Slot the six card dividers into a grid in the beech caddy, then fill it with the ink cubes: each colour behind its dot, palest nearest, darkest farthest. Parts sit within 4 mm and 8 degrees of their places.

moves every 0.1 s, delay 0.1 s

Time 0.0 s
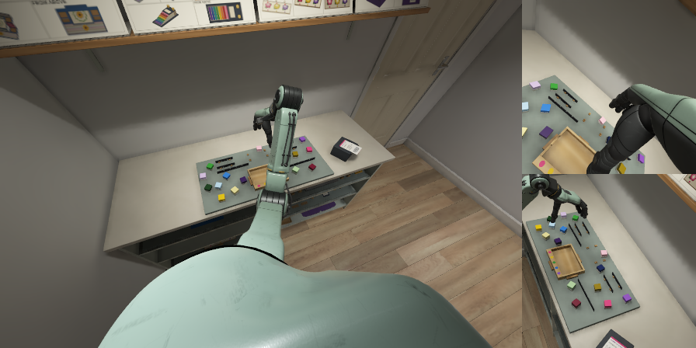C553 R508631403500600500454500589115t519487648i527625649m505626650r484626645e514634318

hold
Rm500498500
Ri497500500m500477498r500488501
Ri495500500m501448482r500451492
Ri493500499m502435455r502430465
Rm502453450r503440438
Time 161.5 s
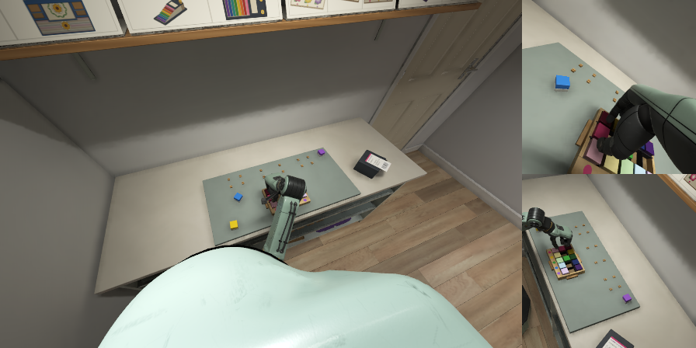C553 R517680356500600500469500595023t520527649i520584650m508553578r487550570e505667259

R469494487500502500500m500500506r500499506
R461495484500503500500m500500503r500500504
R456496482500503500500m500500503
R455497481500502500500m500500502
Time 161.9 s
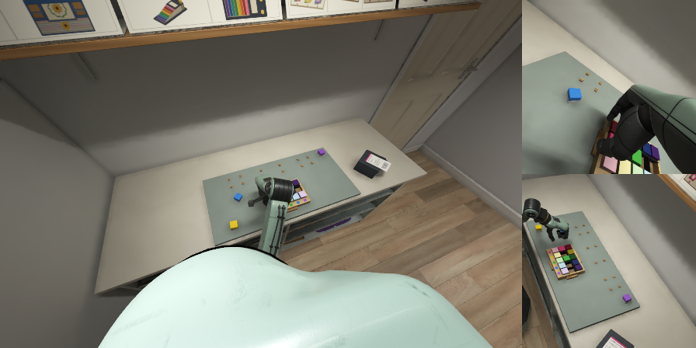C553 R505677351501600500472500596026t519525649i520587650m508552587r487548578e502668254

R455497481500502501500
R455496482500502501500
R456496482500502500500
R461497484499502501500
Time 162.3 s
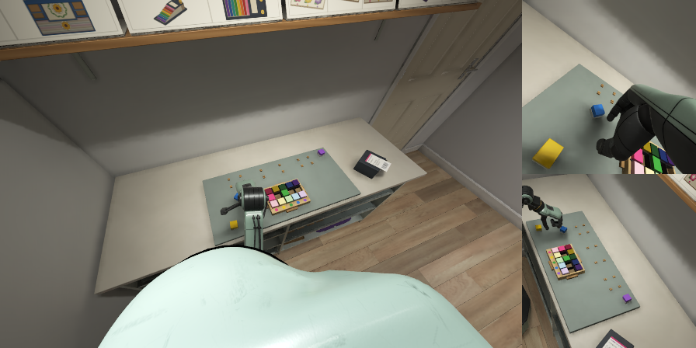C553 R484675343501600501475500597026t519525649i520588650m508552589r487548579e499669245

R468498487499502501500
R477498491
R485498494500501501500
R493499497
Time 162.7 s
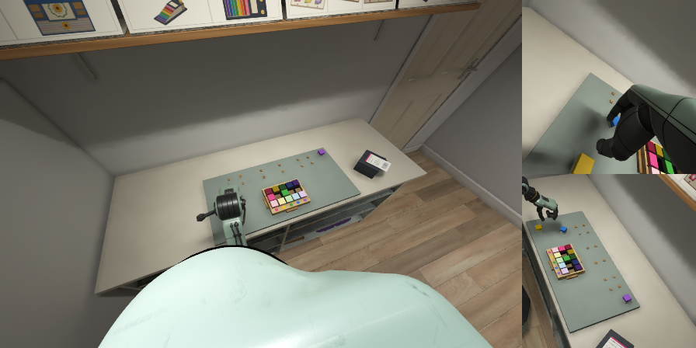C553 R470674337501600500478500598026t519525649i520588650m508552589r487548579e499669242

hold
hold
hold
B496500500
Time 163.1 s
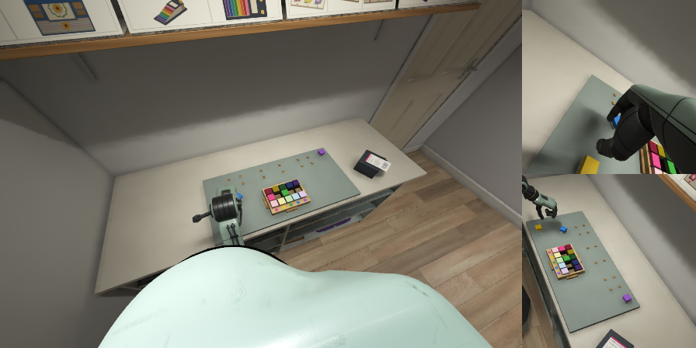C553 R468674336501600500479500598026t519525649i520588650m508552589r487548579e499669242

B485500500
B472500500
B466500500
B470500500
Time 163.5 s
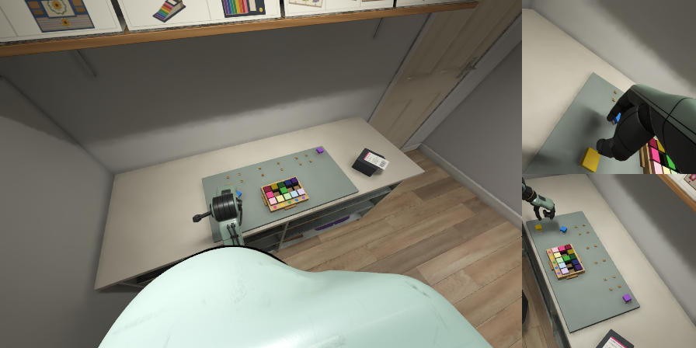C553 R468674335501600500479501598026t519525649i520588650m508552589r487548579e500669241

B481500500
hold
hold
hold
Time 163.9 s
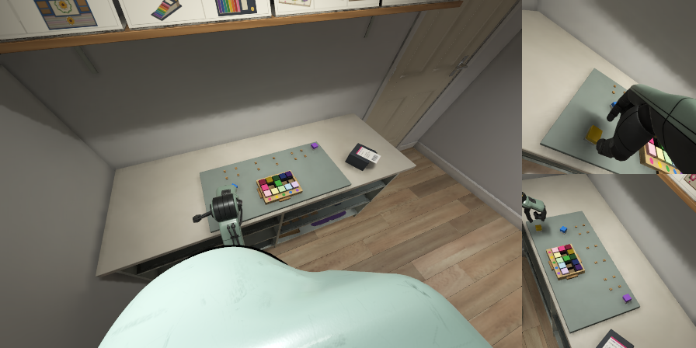C553 R468674336500600501479499598026t519525649i520588650m508552589r487548579e499669243

hold
hold
hold
hold
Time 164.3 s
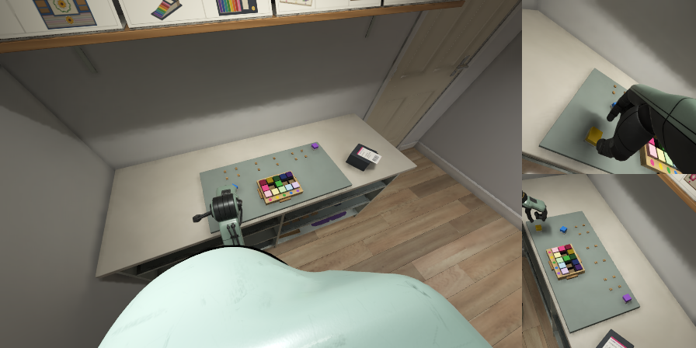C553 R468674336500600500479500598026t519525649i520588650m508552589r487548579e499669243

R500505501
R500510499
R500512499
R500511500
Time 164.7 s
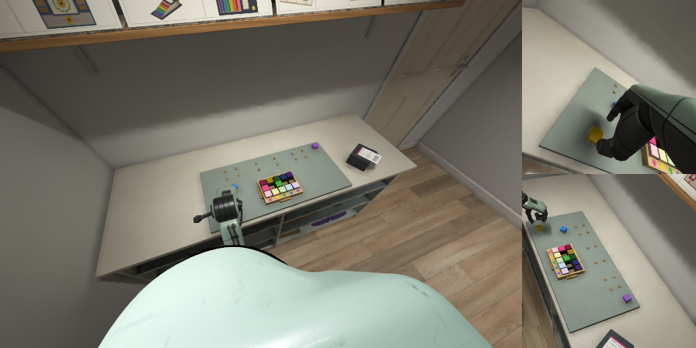C553 R468676336500600500479500598026t519525649i520588650m508552589r487548579e499669241

R500511500
R500510500
R500506500
hold
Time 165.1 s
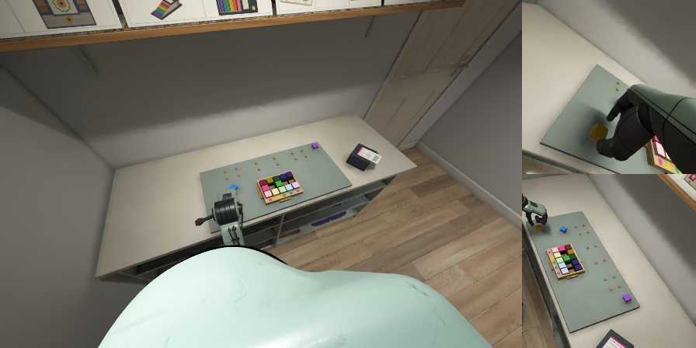C553 R468681336501600500479500598026t519525649i520588650m508552589r487548579e500669237

hold
R500507500
R500513500500499500500t500502500i500498500
R500513500t500505500i500494500
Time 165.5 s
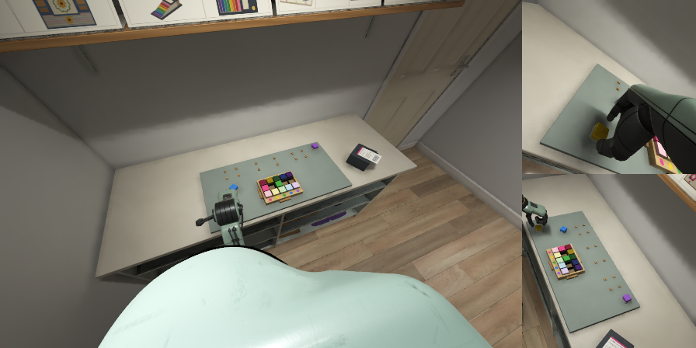C553 R468683336500600500479500598026t519525649i520588650m508552589r487548579e501669236

R500510499
Rt500504500i500494500
R500501500t500504500i501494500
Rt500504500i501494500
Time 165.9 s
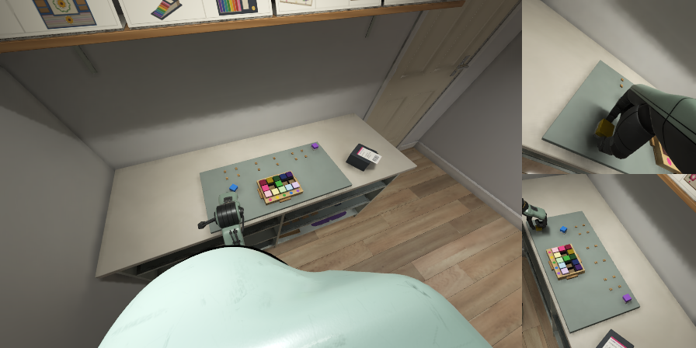C553 R468687336500600500478500598018t520530649i520582650m508552589r487548579e501669234

Rt500501500i500497500
R500496500t500504499i500495498
R500492500t501509498i501490497m500500497r500500497
R500487500t501513497i502487496m500500496r500500496
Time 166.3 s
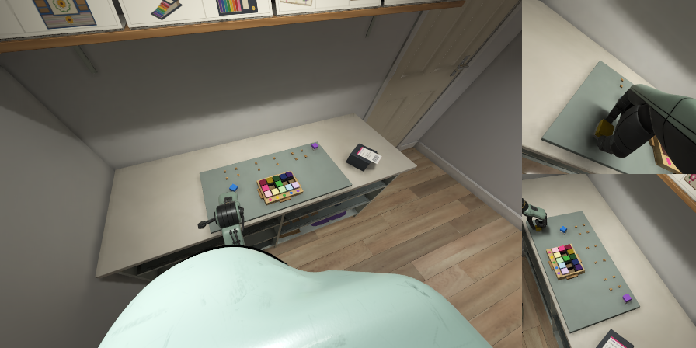C553 R468687336500600500478500598016t520531649i520579650m508552589r487548579e501669234

R500483501i502488497
R503478503t501513497i502488497m500500496r500500497
R508476506m500500496r500500497
R518483513500499500500m500500496r500500497
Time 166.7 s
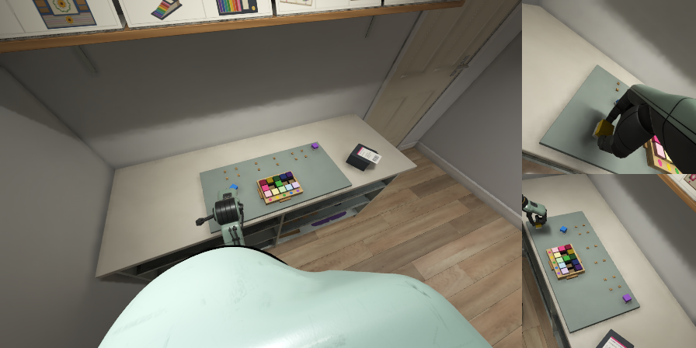C553 R469679336500600500478500598014t520532649i521578650m508552585r487548575e500669239

R527493519500498499500m500500496r500501497
R534498525500497499500m500500496r500501497
R538500528500497500500
R540501529500498500500m500501497r500501497
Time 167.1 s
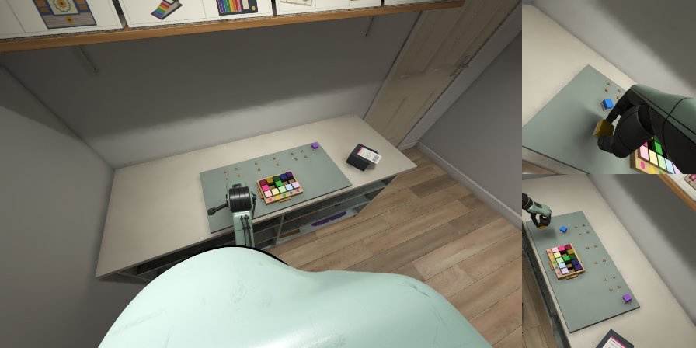C553 R480674344501600500475500597014t520532648i521578650m508552579r487549571e498669248

R541501529500498500500
R541500529500498500500
R540500529500498499500m500501499r500502499
R539500529501497499500
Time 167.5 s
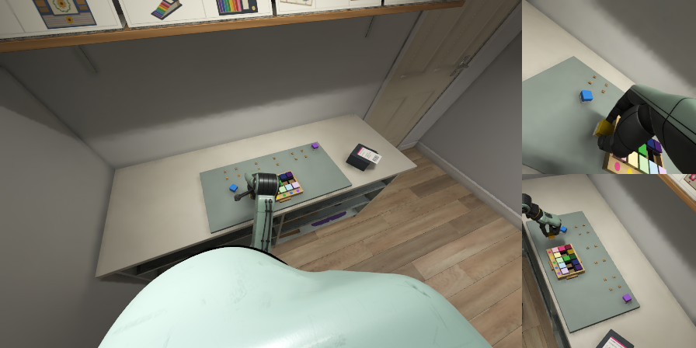C553 R498675357500600500472500596015t520532648i521578650m508553577r487550568e502667260

R538500528
R534501524500498500500
R528503519500498499500
R517507512
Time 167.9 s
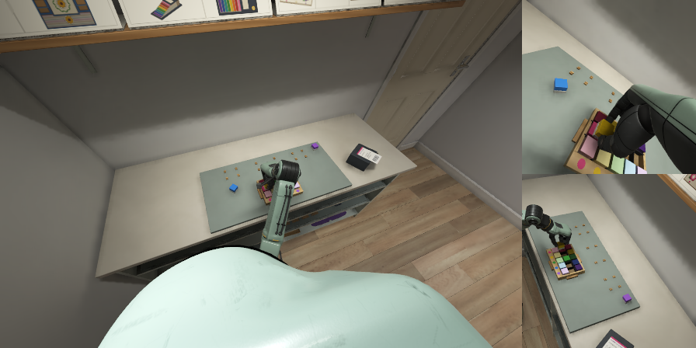C553 R514675369500600500468500595015t520532648i521578650m508554576r487552568e508664273

R507510505
R501507501
hold
hold
